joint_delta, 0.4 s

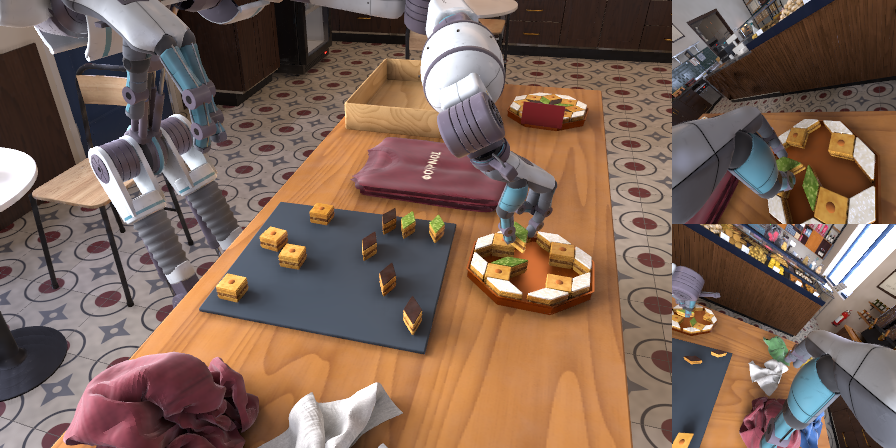R joints 25 109 11 127 -93 60 -134, 573 -390 406, 0 0 -100, 100 0 0, 119, tips 21 -14 152, 30 130 154, 6 130 155. L joints 106 21 -99 77 54 -96 120, 854 98 76, 0 0 -100, -49 -87 0, 11, tips 21 -36 153, 23 -80 155, 9 -55 81. Torso joints 478. Base. Camera 1122 -764 652, -53 65 -54, 79 61 -5

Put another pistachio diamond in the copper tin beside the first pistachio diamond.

R497501500500499499501500 L496504497485493508498489t501493498i501507498m500500500 T501 B500500500
